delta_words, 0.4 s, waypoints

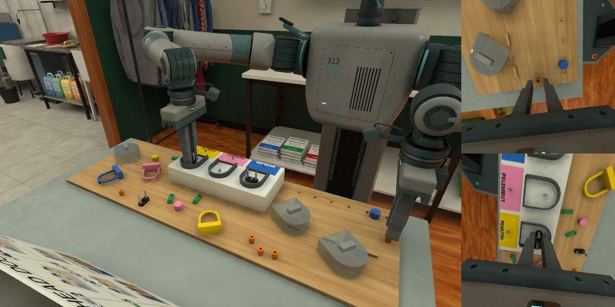R -124 393 654, 0 100 0, -48 0 -87, 15. L 325 424 407, 0 100 0, 49 0 87, 25. Camera 1327, -1 50 86, 100 3 0

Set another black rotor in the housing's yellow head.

R down 5 tipaway 0 close 8 L right 0 tipaway 0
